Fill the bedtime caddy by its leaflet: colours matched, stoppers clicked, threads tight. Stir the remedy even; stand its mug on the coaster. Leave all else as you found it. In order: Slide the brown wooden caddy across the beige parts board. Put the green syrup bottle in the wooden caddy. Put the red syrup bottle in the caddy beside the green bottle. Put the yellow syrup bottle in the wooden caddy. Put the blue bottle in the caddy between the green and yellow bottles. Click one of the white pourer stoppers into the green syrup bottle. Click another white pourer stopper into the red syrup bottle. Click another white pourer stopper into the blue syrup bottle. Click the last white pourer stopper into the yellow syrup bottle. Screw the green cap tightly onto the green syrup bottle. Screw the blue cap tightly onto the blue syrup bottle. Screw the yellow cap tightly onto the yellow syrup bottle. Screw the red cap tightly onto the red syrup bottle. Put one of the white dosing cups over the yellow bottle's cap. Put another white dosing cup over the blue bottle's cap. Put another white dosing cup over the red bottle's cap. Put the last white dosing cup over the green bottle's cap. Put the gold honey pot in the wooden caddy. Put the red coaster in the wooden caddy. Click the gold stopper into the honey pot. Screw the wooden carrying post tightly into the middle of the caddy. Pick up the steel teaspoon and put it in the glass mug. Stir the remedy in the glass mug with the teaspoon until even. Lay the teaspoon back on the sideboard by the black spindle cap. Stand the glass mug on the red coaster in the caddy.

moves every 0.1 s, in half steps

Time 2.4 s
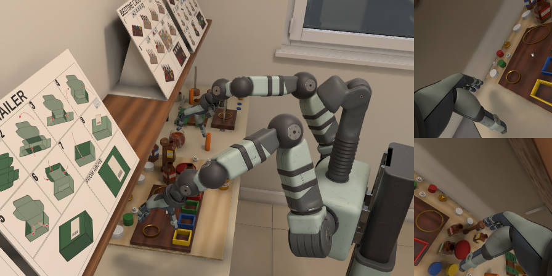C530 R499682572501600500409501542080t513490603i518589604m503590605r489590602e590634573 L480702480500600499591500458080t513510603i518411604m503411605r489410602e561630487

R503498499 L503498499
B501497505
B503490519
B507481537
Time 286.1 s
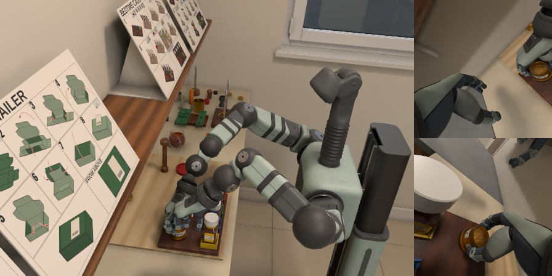C530 R493728501501600501440502420043t512510604i520566605m506565605r492537546e543666577 L499696468500600500600500503054t513494604i520427605m505428606r492466555e569652423

Rt500493500i500508500m500509500r500498505
Rt500496500m500506500r500498506
Rr500499505
R503496502r500499504
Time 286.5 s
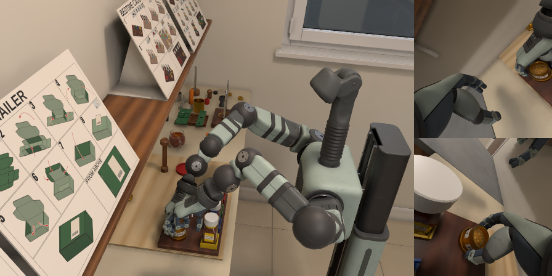C530 R493728501501600501440501420056t512504604i520573605m506573605r492534553e543666577 L499696468500600500600500503054t513494604i520427605m505428606r492466555e569652423

R502486504t501497500i500504500m500504500
R503474507t501494500i500507500m499507500
R502460515t500491500i500510500m499510500
R502454527t500489500i500509500m500511500
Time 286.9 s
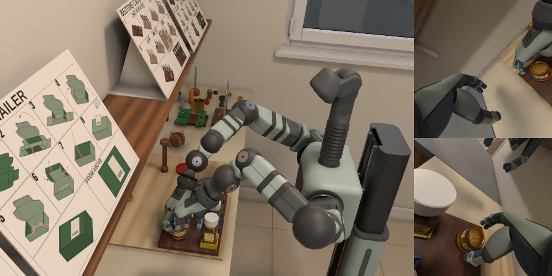C530 R493722502501600501440501420069t513499604i520581605m505580606r492534555e544663579 L499696467500600500600500503054t513494604i520427605m505428606r492466555e569652423

R503464546t500491499i500507499m500509500
R502480562i500505499
R504496579e503504572
R504506591
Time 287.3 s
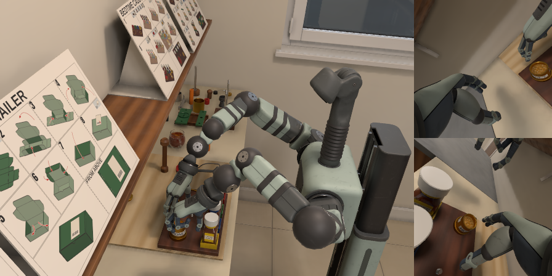C530 R493718514501600501440501420080t513490603i520589604m505589606r492534555e546660590 L499696468500600500600501503054t513494604i520427605m505428606r492466555e569652423

R503512600
R507514602
R507514602
R505516601e525520578
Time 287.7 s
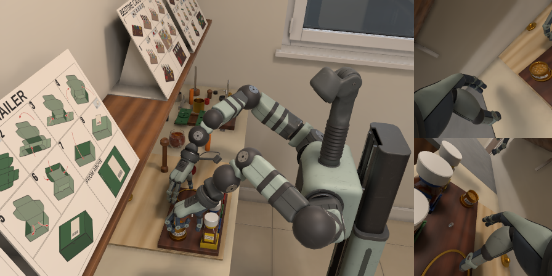C530 R494721539501600501440501420080t513490603i520590604m505589606r492534555e552663613 L499696468500600500600500503054t513494604i520427605m505428606r492466555e569652423

R505518601
R506518604500500500500
R506516604
R504516603
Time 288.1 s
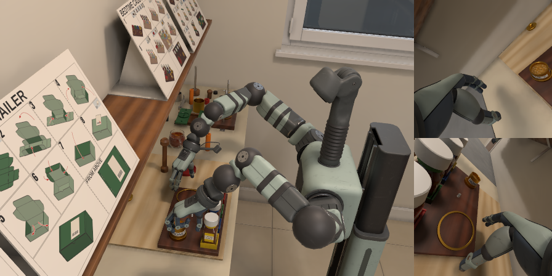C530 R494725558500600501440501420080t513490603i520590604m505589606r492534555e558666624 L499696468500600500600500503054t513494604i520427605m505428606r492466555e569652423

R504516603
R505516601e535524547
R506518599
R505518596
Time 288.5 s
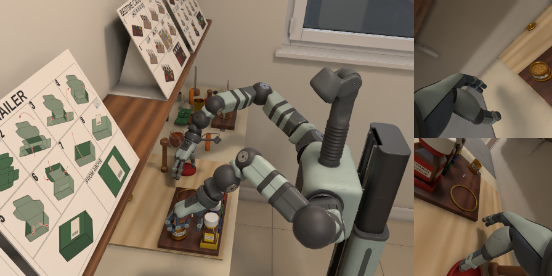C530 R495729580501600500440501420080t513490603i520590604m505589606r492534555e567671635 L499696468500600500600500503054t513494604i520427605m505428606r492466555e569652423

R503512581
R503510565
R503506546500500500500
R502504527
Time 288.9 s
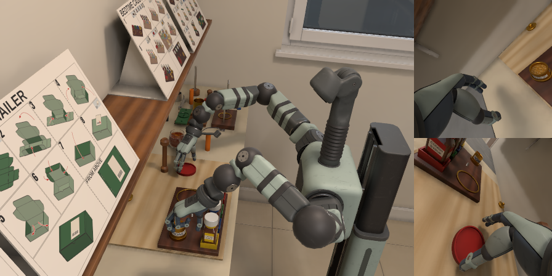C530 R496732595501600500440501420080t513490603i520590604m505589606r492534555e572673640 L499696468500600500600501503054t513494604i520427605m505428606r492466555e569652423

R502500513
hold
hold
hold
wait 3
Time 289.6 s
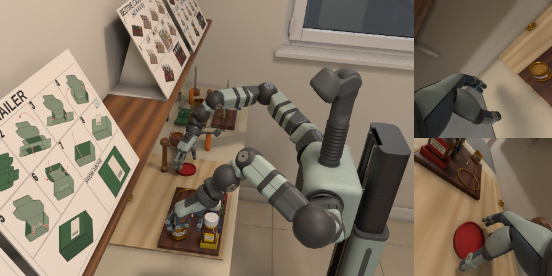C530 R496732597501600500440501420080t513490603i520590604m505589606r492534555e572673640 L499696468500600500600500503054t513494604i520427605m505428606r492466555e569652423

R502500497
hold
hold
hold
R499510497
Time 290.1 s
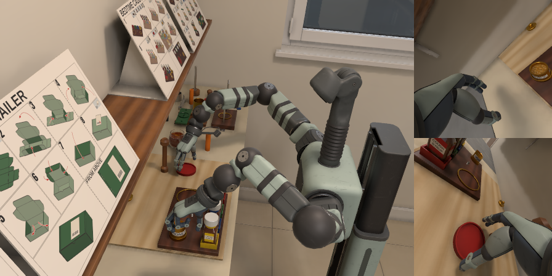C530 R496732596501600500440501420080t513490603i520590604m505589606r492534555e572673640 L499696468500600500600500503054t513494604i520427605m505428606r492466555e569652423

R498522496
R499524497
R502520501
R502512501500500500500
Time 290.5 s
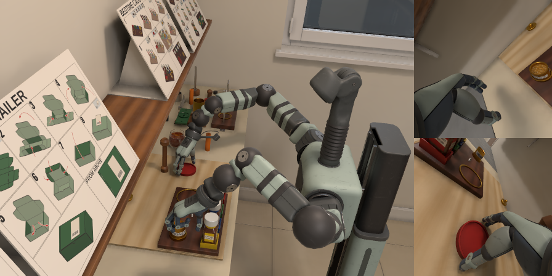C530 R495737596501600500440501420080t513490603i520590604m505589606r492534555e571675640 L499696468500600500600500503054t513494604i520427605m505428606r492466555e569652423

hold
hold
Rt500505501i500498500m500499499
Rt500509501i500495501m500496499
Ri500495501m500495500
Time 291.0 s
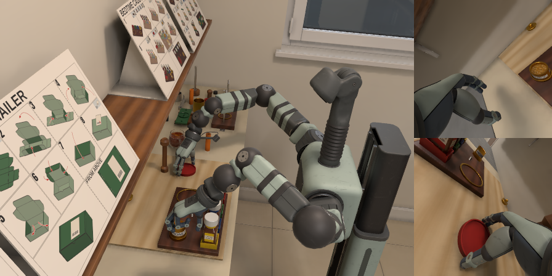C530 R495737596501600500440501420080t513494604i520587605m505587605r492534555e571675640 L499696468500600500600500503054t513494604i520427605m505428606r492466555e569652423

Rt500506500i500493500m500494500
Rt500501500i500498500m500499500
Rt500508501i499496501m500497500
Rt500516502i499493502m500493501r500500498
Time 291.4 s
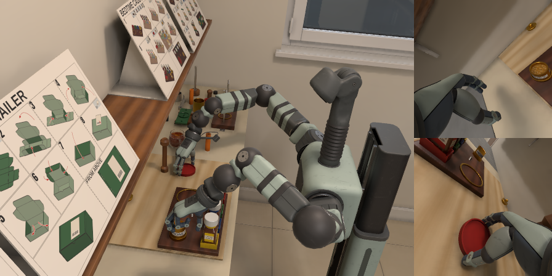C530 R495737596501600500440501420075t513496604i520585605m505585605r492534555e571675640 L499696468500600500600500503054t513494604i520427605m505428606r492466555e569652423

Rt500521501i499490502m500490501
Rr500500497
Ri499489502
Rm500490500r500500498
Rr500500498
hold
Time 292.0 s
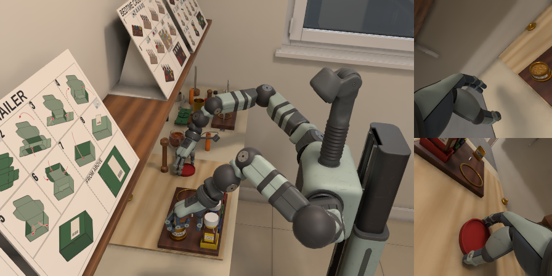C530 R495737596501600500440501420073t512498605i520584605m505584605r492534551e571675640 L499696468500600500600500503054t513494604i520427605m505428606r492466555e569652423

Rr500500498
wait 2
R504492493t501519501r500501498
R506482483500498500500
R505476464500494500500
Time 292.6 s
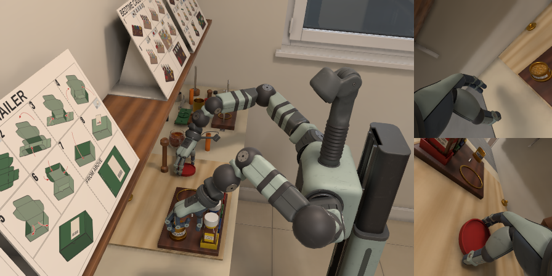C530 R496736594501600500440501420073t512498605i520584605m505584605r492534548e571674640 L499696468500600500600500503054t513494604i520427605m505428606r492466555e569652423

R507474446500490500500
R510476429500488500500r500501500e476492478
R512478414500486500500
R513484408498486499500
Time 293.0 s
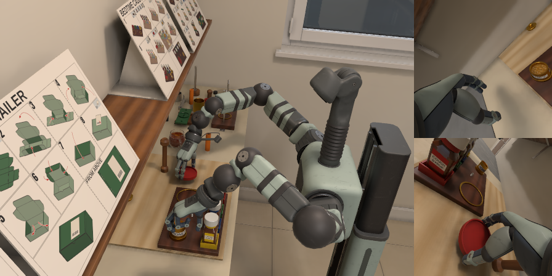C530 R497731579501600500447501415073t512498605i520584605m505584605r492535547e566671635 L499696468500600500600501503054t513494604i520427605m505428606r492466555e569652423

R513488405498486499500
R514496406500484500500
R514498410500486500500
R511500423498488499500
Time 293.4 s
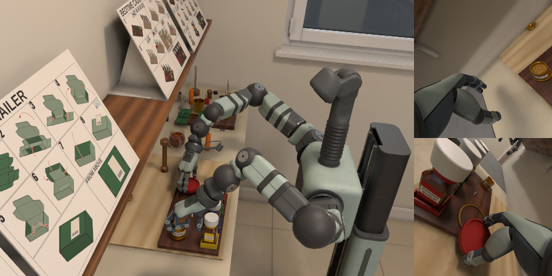C530 R500730559502600500457501410073t512498605i520584605m505584605r492535547e559668626 L499696468500600500600500503054t513494604i520427605m505428606r492466555e569652423

R510502441498490499500e472506469
R508500460500494500500
R503500479499496502500
R503498490499498502500
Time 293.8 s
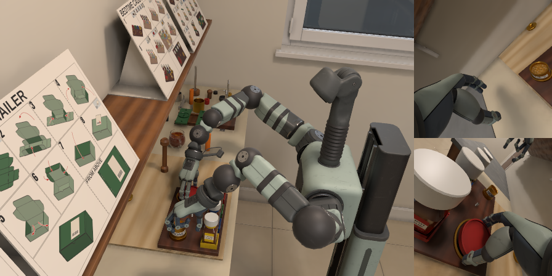C530 R501730549502600500462501407073t512498605i520584605m505584605r492535547e555669621 L499696468500600500600500503054t513494604i520427605m505428606r492466555e569652423

hold
R502498501
hold
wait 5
R502500504
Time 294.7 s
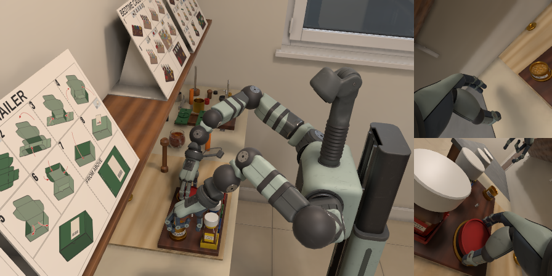C530 R501730549502600500462501407073t512498605i520584605m505584605r492535547e554669621 L499696468500600500600500503054t513494604i520427605m505428606r492466555e569652423

hold
hold
hold
R502504501
R501510503502500501500
